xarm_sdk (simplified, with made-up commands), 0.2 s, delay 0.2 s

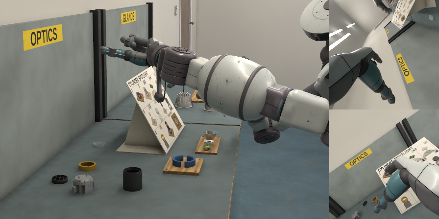R 668 92 245, 49 82 -31, 87 -44 21, 119, tips 21 -14 152, 30 130 154, 6 130 155. L 757 512 437, 98 1 18, 1 99 -12, 85, tips 21 14 152, 22 -129 153, 9 -54 93. Base. Camera 149 1928 600, 30 -93 -22, -95 -31 1
right.set_servo_cartesian([668.1, 92.4, 245.3, 145.8, -68.1, 95.5])
right.set_gripper_position(850)
right.move_thumb(21.3, -13.6, 151.9)
right.move_index(29.9, 129.6, 153.6)
right.move_middle(5.7, 130.3, 154.5)
left.set_servo_cartesian([757.5, 511.7, 437.4, -32.0, 77.4, -31.9])
left.set_gripper_position(610)
left.move_thumb(21.4, 13.8, 151.8)
left.move_index(21.9, -129.5, 152.5)
left.move_middle(8.5, -54.5, 93.0)
base.move(0.0, 0.0, 0.0)

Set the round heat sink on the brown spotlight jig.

right.set_servo_cartesian([668.1, 92.3, 245.3, 145.7, -68.1, 95.6])
right.move_index(30.0, 129.6, 153.6)
right.move_middle(5.7, 130.2, 154.5)
left.set_servo_cartesian([830.4, 575.5, 387.6, -102.8, 55.0, -88.6])
left.set_gripper_position(609)
left.move_thumb(21.3, 13.5, 151.9)
left.move_index(22.6, -129.6, 152.6)
left.move_middle(8.7, -54.8, 92.8)
base.move(0.2, -0.2, 0.0)
